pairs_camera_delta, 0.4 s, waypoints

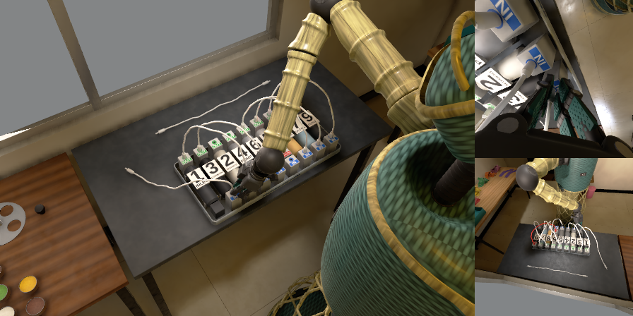R 6 114 1373, -40 47 79, -19 80 -57, 12. Base. Camera 1295, 2 -58 -82

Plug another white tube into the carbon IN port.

position x=+0 y=+1 z=+0 grip=+15 | base forward=+0 left=+0 turn_left=+0.0
